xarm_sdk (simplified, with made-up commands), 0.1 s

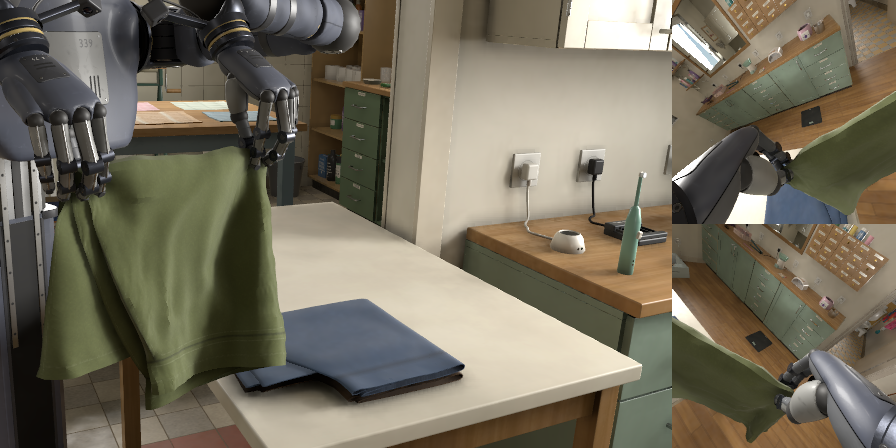R 502 -249 320, 1 14 -99, 100 -8 0, 2, tips 15 40 123, 22 58 126, 4 58 125, -13 51 122, -27 54 109. L 521 -14 322, 1 -2 -100, -100 1 -1, 0, tips 15 -43 124, 23 -56 127, 4 -59 124, -13 -51 122, -27 -52 110. Base. Camera 1148 -693 502, -57 78 -28, 80 60 5
right.set_servo_cartesian([502.2, -248.9, 319.6, -179.8, -8.2, 85.3])
right.set_gripper_position(20)
right.move_thumb(14.5, 40.5, 123.4)
right.move_index(22.1, 57.8, 125.9)
right.move_middle(4.4, 57.8, 125.2)
right.move_ring(-12.8, 51.4, 122.0)
right.move_little(-27.4, 53.6, 109.2)
left.set_servo_cartesian([520.6, -14.5, 321.5, -179.2, -1.1, -90.4])
left.set_gripper_position(0)
left.move_thumb(14.7, -43.0, 124.0)
left.move_index(23.1, -55.7, 127.0)
left.move_middle(3.7, -59.3, 124.3)
left.move_ring(-12.5, -51.0, 121.7)
left.move_little(-27.2, -52.5, 109.6)
base.move(0.0, 0.0, 0.0)

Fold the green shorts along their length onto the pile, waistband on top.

right.set_servo_cartesian([504.3, -246.1, 320.4, -179.8, -8.2, 84.8])
right.set_gripper_position(0)
right.move_thumb(16.9, 54.1, 118.2)
right.move_index(20.5, 47.6, 122.3)
right.move_middle(3.9, 53.4, 123.2)
right.move_ring(-12.8, 51.2, 122.0)
right.move_little(-27.2, 54.3, 109.2)
left.set_servo_cartesian([524.0, -10.9, 322.4, -179.2, -1.1, -90.7])
left.move_thumb(16.6, -59.2, 117.4)
left.move_index(20.3, -40.8, 121.6)
left.move_middle(3.8, -58.6, 123.9)
left.move_little(-27.2, -52.4, 109.6)
